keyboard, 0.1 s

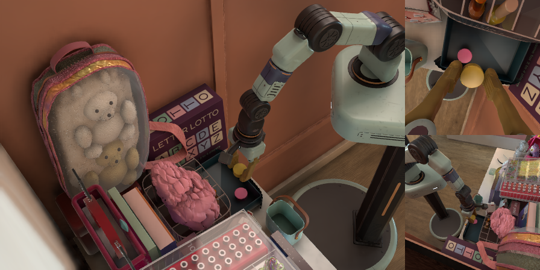R 31 1003 635, -15 98 -9, -58 -1 82, 33. Camera 1124, -5 80 59, 100 6 0

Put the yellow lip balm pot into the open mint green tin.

> d15 r1 s16 e1 x33
